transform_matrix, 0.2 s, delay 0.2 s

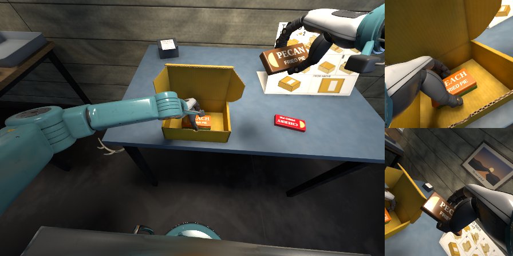R 519 -196 1130, 39 18 -90, 82 37 43, 51, tips 15 12 124, 21 78 125, 4 79 125. L 547 14 840, 0 -34 -94, -100 1 0, 71, tips 15 -4 125, 21 -90 125, 4 -90 125. Base. Head 4 54. Camera 153 5 1323, 59 4 -81, 7 -100 0
right matrix: -0.409 0.823 0.394 0.519 0.913 0.368 0.177 -0.196 0.001 0.432 -0.902 1.130; gripper: 0.051; thumb: 0.015 0.012 0.124; index: 0.021 0.078 0.125; middle: 0.004 0.079 0.125
left matrix: -0.011 -1.000 -0.001 0.547 -0.942 0.011 -0.337 0.014 0.337 -0.002 -0.942 0.840; gripper: 0.071; thumb: 0.015 -0.004 0.125; index: 0.021 -0.090 0.125; middle: 0.004 -0.090 0.125
base: 0.000 0.000 0.000
head: 0.070 0.942

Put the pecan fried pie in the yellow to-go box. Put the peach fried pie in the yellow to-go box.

right matrix: -0.228 0.946 0.232 0.493 0.973 0.216 0.080 -0.143 0.025 0.244 -0.970 1.056; gripper: 0.036; thumb: 0.017 0.029 0.122; index: 0.021 0.067 0.124; middle: 0.004 0.073 0.124
left matrix: -0.125 -0.988 0.095 0.526 -0.952 0.092 -0.292 0.032 0.279 -0.127 -0.952 0.915; thumb: 0.015 -0.004 0.124; index: 0.021 -0.089 0.125; middle: 0.004 -0.089 0.125
head: 0.072 0.942
